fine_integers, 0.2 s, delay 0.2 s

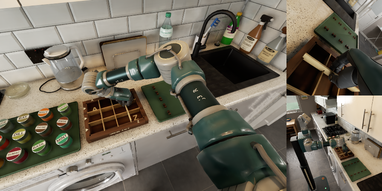R 556 -84 960, -5 -5 -100, 2 -100 5, 1, tips 15 40 124, 23 55 125, 6 55 125, -10 42 57, -22 41 52. Base. Head -20 49. Camera 128 -29 1507, 62 -23 -75, -34 -94 0
55598,-8409,95992,30951,271,-713,64,1522,3967,12407,2347,5533,12514,607,5530,12497,-995,4243,5665,-2202,4131,5180,0,0,0,-3503,8485

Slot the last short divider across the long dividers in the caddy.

55548,-8401,94346,30940,279,-722,20,1626,4522,12183,2289,5243,12416,578,5212,12342,-1004,4259,5643,-2123,4093,5129,0,18,2,-3500,8484
